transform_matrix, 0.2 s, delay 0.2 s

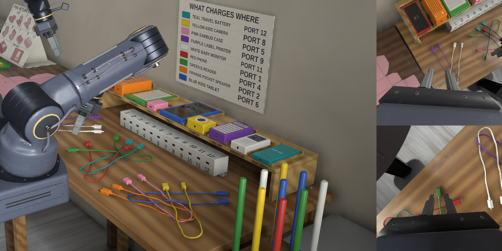R 351 128 80, -29 24 -93, 66 75 0, 25. L 450 438 261, 28 -20 -94, -58 -81 0, 30. Base. Camera -403 -1260 696, 62 70 -35, 76 -65 5
right matrix: -0.697 0.658 -0.287 0.351 0.611 0.753 0.244 0.128 0.376 -0.005 -0.926 0.080; gripper: 0.025
left matrix: 0.764 -0.581 0.282 0.450 -0.545 -0.814 -0.199 0.438 0.345 -0.001 -0.939 0.261; gripper: 0.030
base: 0.000 0.000 0.000

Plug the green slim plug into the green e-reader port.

right matrix: -0.724 0.623 -0.296 0.351 0.577 0.782 0.235 0.127 0.378 0.000 -0.926 0.068
left matrix: 0.764 -0.581 0.281 0.450 -0.546 -0.814 -0.199 0.438 0.345 -0.001 -0.939 0.262
